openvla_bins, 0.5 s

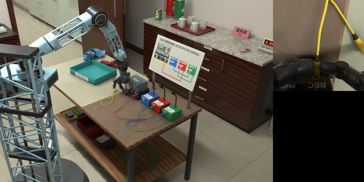R -103 -3 2463, 1 79 61, -62 -47 62, 7, tips 0 -18 157, 30 95 176, 0 12 160, -30 95 176. Base. Camera 1280, 0 -86 -51

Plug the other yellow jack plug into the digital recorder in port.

102 120 99 120 117 132 38 128 124 128 128 150 114 128 135 128 128 149 115 128 128 128
